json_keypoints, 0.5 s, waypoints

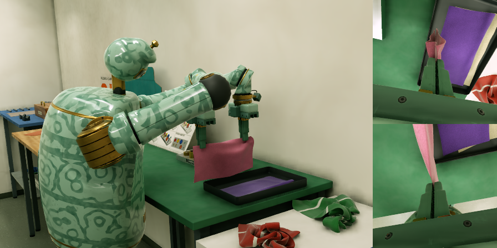R 350 129 1016, 0 1 -100, 52 -85 0, 2. L 502 213 1016, 0 0 -100, 53 -85 0, 2. Base. Camera 321 -1278 1336, -1 98 -17, 100 0 -5
{"right": {"points": [349.5, 128.1, 1135.6, 344.0, 138.1, 1015.7, 355.4, 119.4, 1015.6]}, "left": {"points": [501.7, 213.7, 1135.5, 508.0, 204.0, 1015.6, 496.5, 222.6, 1015.5]}, "base": [0.0, 0.0, 0.000]}

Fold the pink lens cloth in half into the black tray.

{"right": {"points": [386.8, 146.2, 1132.5, 381.9, 155.5, 1012.5, 392.4, 138.5, 1012.4]}, "left": {"points": [537.6, 233.5, 1132.2, 544.5, 225.2, 1012.3, 533.8, 242.1, 1012.1]}, "base": [0.2, 0.0, 0.000]}
